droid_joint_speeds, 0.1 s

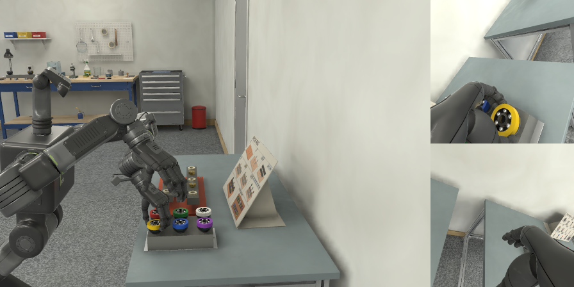R joints 134 71 -97 101 -103 96 -127, 474 -432 321, 0 0 -100, 88 -47 0, 96, tips 15 -12 123, 21 106 124, 4 106 125, -13 107 122, -28 104 102. L joints 105 3 -102 102 60 -63 77, 422 -150 88, 0 0 -100, -82 57 0, 49, tips 15 -14 124, 24 -78 125, 6 -78 125, -10 -41 64, -21 -39 58. Torso joints 227. Base. Camera 535 -1391 706, 7 96 -26, 100 -8 -1

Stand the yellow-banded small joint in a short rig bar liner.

[0.00, 0.00, 0.00, 0.00, 0.00, 0.00, 0.00, 0.00, 0.000, 0.000, 0.000, 0.000, 0.000, 0.000, 0.000, 0.000, 0.000, 0.000, 0.000, 0.000, 0.000, 0.000, 0.000, 0.04, 0.00, 0.02, 0.00, 0.01, -0.02, -0.01, 0.65, 0.003, -0.010, -0.006, 0.003, 0.018, -0.007, 0.001, 0.017, -0.003, 0.000, 0.000, -0.017, 0.000, 0.000, 0.000, 0.000, 0.000, 0.000, 0.00]
